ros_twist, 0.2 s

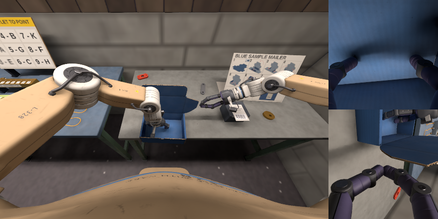R 449 -208 950, 3 82 -57, 3 57 82, 0, tips 0 -6 146, 0 5 147. L 389 34 819, 23 -4 -97, 15 99 -1, 73, tips 0 45 146, 0 -44 146. Base. Head 0 54. Camera 89 -2 1413, 58 0 -81, 0 -100 0

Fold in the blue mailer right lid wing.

right_twist: {linear: {x: 0.040, y: 0.034, z: -0.009}, angular: {x: 0.00, y: 0.00, z: 0.00}}
right_gripper: {position: 0.000}
right_thumb: {thumb_x: 0.000, thumb_y: -0.017, thumb_z: 0.008}
right_index: {index_x: 0.000, index_y: 0.021, index_z: 0.012}
left_twist: {linear: {x: 0.000, y: 0.000, z: 0.000}, angular: {x: 0.00, y: 0.00, z: 0.00}}
left_gripper: {position: 0.074}
left_thumb: {thumb_x: 0.000, thumb_y: 0.000, thumb_z: 0.000}
left_index: {index_x: 0.000, index_y: 0.000, index_z: 0.000}
cmd_vel: {linear: {x: 0.000, y: 0.000}, angular: {z: 0.00}}
head: {pan: 0.00, tilt: 0.00}
